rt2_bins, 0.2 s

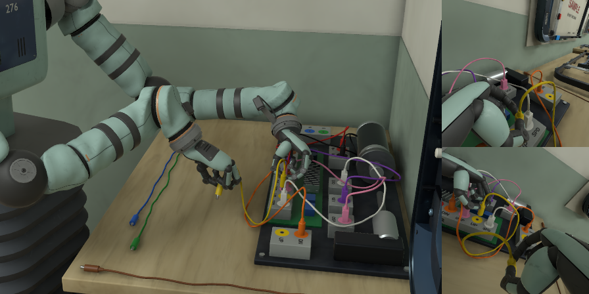R 467 123 930, 1 26 -97, 100 -9 -1, 3, tips 15 27 90, 17 47 92, 5 38 52. L 558 231 919, -14 -73 -67, -98 19 0, 2, tips 14 -28 91, 16 -47 93, 5 -38 53. Base. Camera 896 -853 1484, -37 84 -40, 91 41 1

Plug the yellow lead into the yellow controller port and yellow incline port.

0 128 128 128 128 128 128 255 128 128 128 128 128 128 128 128 128 129 130 124 133 125 128 253 128 128 128 128 128 128 128 128 128 128 128 128
